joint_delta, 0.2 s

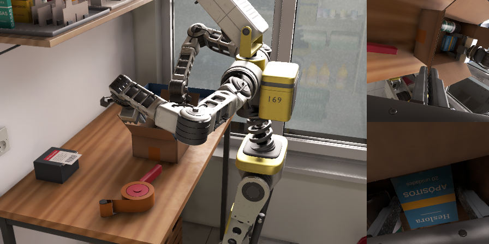R joints 100 22 -125 115 -95 57 1, 342 -77 25, 0 0 -100, -100 -1 0, 85. L joints 131 85 -123 115 131 -77 27, 348 261 242, 0 -64 -77, 0 -77 64, 4. Torso joints 477. Base. Camera -228 1520 873, 29 -86 -42, -95 -32 0

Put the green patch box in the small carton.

R530513521519533522490500 L500500500500500500500503 B500500500
